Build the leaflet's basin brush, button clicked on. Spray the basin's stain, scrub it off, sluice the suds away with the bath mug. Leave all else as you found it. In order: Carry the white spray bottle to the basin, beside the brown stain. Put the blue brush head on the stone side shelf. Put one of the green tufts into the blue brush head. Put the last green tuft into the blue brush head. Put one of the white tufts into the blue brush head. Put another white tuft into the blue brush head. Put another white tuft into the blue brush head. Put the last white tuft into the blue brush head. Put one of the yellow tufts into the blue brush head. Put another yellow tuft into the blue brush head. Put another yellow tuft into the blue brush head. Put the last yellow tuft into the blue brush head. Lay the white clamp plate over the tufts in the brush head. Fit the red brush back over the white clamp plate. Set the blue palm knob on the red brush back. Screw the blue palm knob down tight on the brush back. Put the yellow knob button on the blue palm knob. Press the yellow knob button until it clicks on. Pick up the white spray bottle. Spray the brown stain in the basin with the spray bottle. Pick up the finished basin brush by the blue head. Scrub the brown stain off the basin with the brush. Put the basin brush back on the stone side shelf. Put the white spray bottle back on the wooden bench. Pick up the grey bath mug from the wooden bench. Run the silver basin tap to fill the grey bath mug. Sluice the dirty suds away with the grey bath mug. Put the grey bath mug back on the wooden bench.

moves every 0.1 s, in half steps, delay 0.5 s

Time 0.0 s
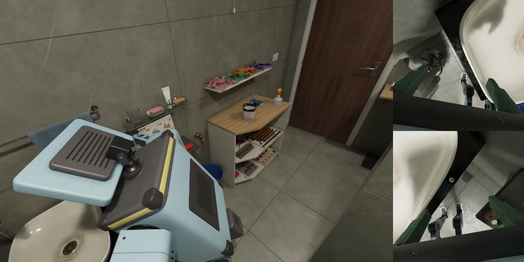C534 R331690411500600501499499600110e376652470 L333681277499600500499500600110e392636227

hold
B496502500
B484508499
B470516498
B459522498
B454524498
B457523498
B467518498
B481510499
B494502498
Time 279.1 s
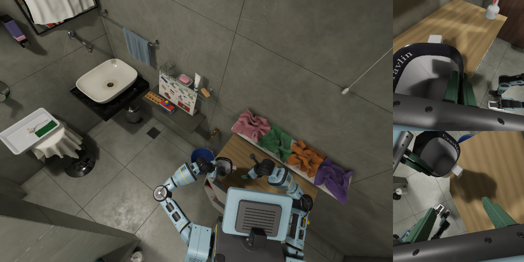C559 R609803355484597518573500568088e675784308 L576833361577564494481514403005e474820320

B505536507
B505535507
B505534506
B505532506
B504531506
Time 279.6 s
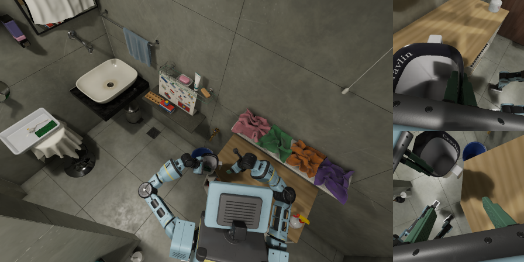C559 R585802363483597517572500570088e652784318 L552833368577564496483514402005e452820325

B504529505
B504526505
B504524505
B503522504
B503519503
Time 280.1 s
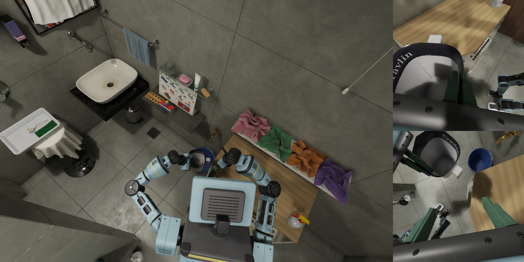C559 R564803369483597517570500572088e633784326 L532833373577564498486514402005e432820327

B502516503
B502514503
B502511502
B501508501
B501506501
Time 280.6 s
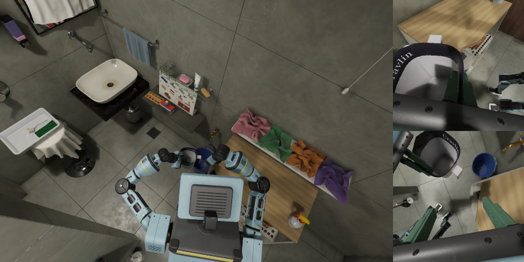C559 R550802373483597517569500573088e619784331 L517833377577564499487514402005e419820329

hold
B502502501
B505503502
B510506504
B516509506
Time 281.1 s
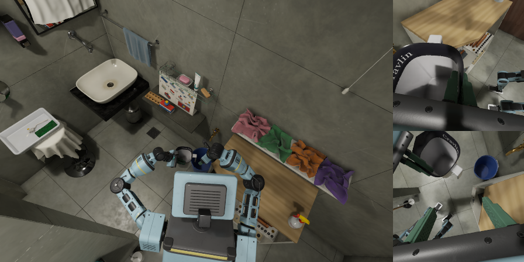C559 R544802374482597517568500573088e613784333 L511833378577564500488514402005e413820330

B521512508
B525515510
B530518512
B535520514
B538523516
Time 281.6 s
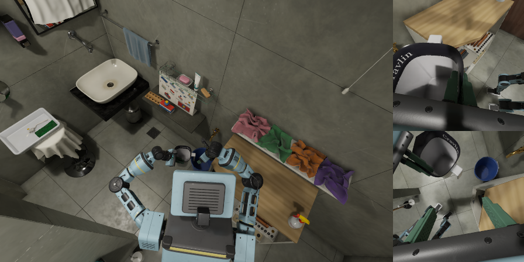C559 R541802378482597517567500574088e610784338 L508833382577564501489514402005e410820333

B542525518
B546528519
B549529520
B552531521
B555533522
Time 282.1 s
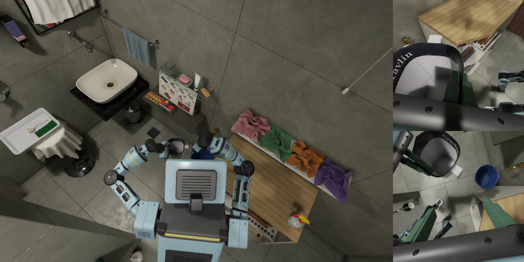C559 R526802397481597516564500577088e598784360 L494833399577564504494514401005e398820345

B558535523
B559536524
B560537525
B562538526
B563538526
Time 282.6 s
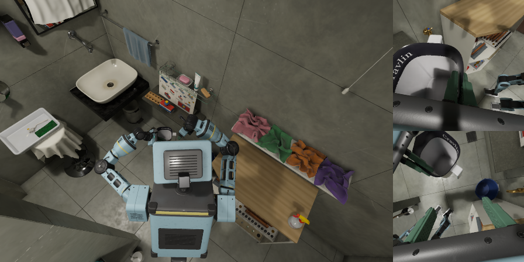C559 R502802425480597514558500582088e576784393 L469833424576564510501514401005e377820363

B564538525
B564538526
B563538526
B562538526
B561537525
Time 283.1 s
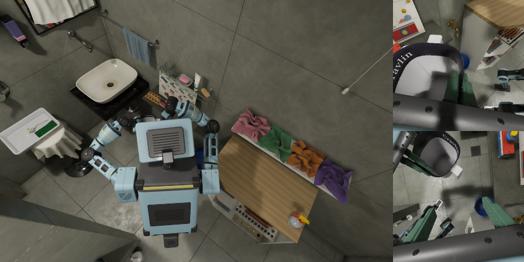C559 R468802456479597512550500587088e545784432 L436833452575564517511514402005e351820383

B560536524
B559535523
B556534523
B554533522
B551531521
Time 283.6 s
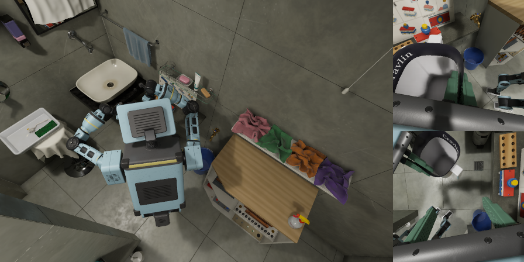C559 R431803485478597510541500591088e510784468 L399833478573564524520514403005e321820401

B547528519
B544526518
B540524516
B536521515
B532519513
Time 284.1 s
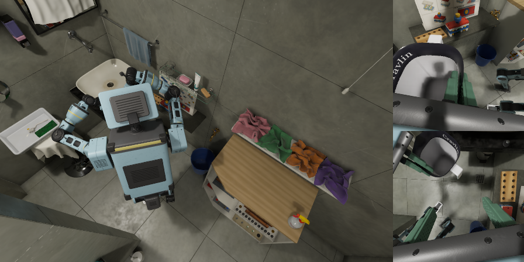C559 R396803508477597508533500594088e477784498 L365833498571564530528514405005e294820415

B527516511
B523513509
B518510507
B513508505
B508505503
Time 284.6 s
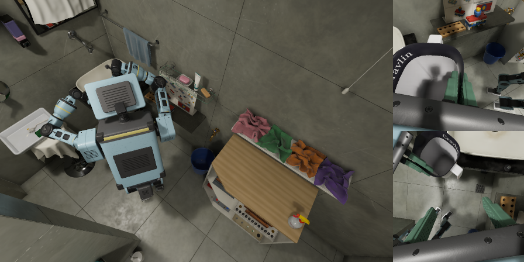C559 R371803522477597507527500596088e452784516 L340833510569564535534514407005e274820422

B504502502
B505503500
B512509498
B522516496
B531522494
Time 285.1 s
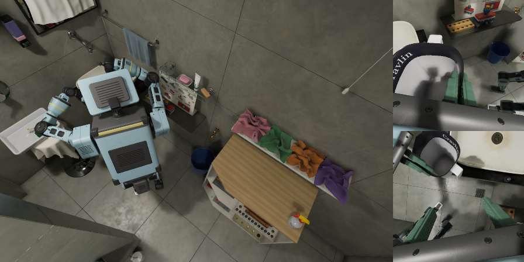C559 R360803527477597506525500597088e441784524 L330833515568564536536514408005e266820426

B538527493
B542530492
B546533492
B548534492
B549535491
